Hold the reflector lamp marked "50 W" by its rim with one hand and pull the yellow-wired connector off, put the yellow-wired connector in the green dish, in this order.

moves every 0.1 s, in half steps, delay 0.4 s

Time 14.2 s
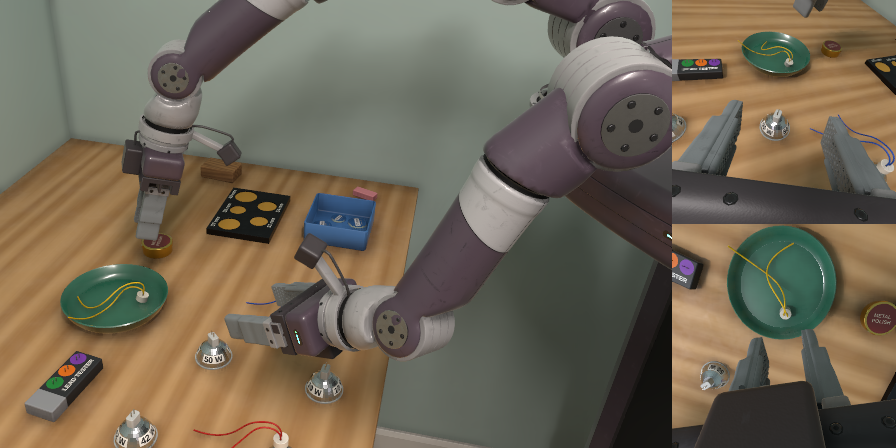C532 R440633452477597493470500595032e511537462 L482634414428542555561500580071e558549382

hold
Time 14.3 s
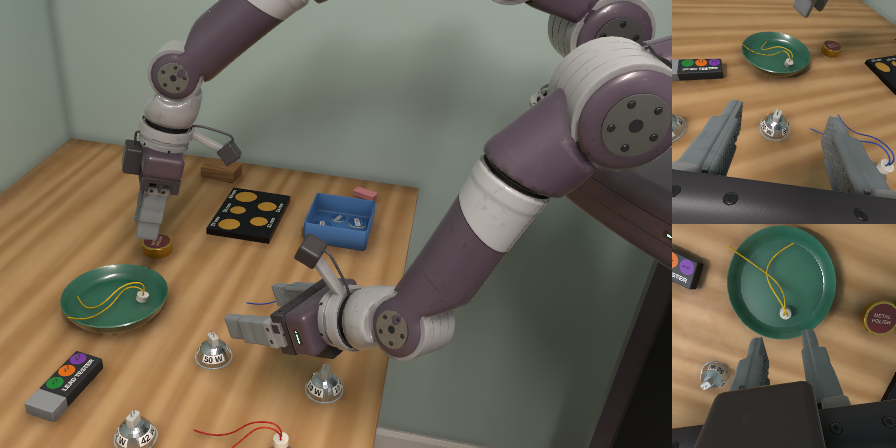C532 R440633452477597493470500595032e511537462 L482634414428542555561500580071e558549382

done
